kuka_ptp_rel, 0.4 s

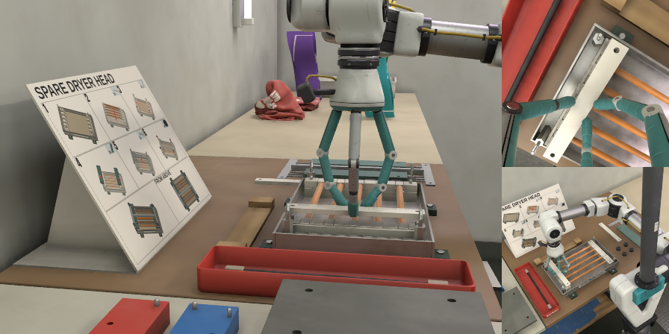R joints 103 3 -85 87 -84 94 -7, 440 175 58, 0 3 -100, 4 -100 -3, 28, tips 0 -23 199, 15 11 199, -15 11 199. Torso joints 253. Camera 368 1149 325, 22 -95 -21, -97 -23 0

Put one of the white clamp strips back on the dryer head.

PTP_REL {A1 -0.84, A2 0.34, A3 -0.57, A4 0.57, A5 -0.81, A6 -0.99, A7 0.11}
GRIP(12.7)
